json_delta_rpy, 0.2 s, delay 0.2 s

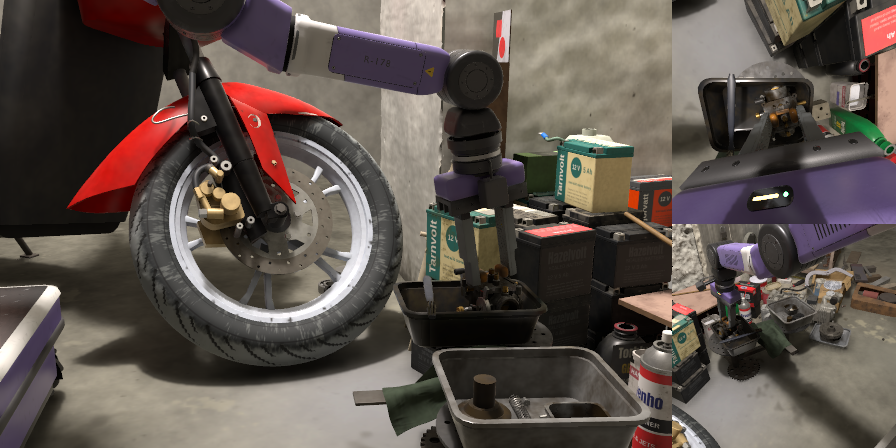R 1003 -20 257, 17 2 -98, 98 13 18, 43. Camera 653 -882 543, 15 96 -23, 99 -16 -1

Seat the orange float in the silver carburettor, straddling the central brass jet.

{"arm": {"position": {"x": -4.1, "y": 0.1, "z": 0.0}, "grip": 0.32}}
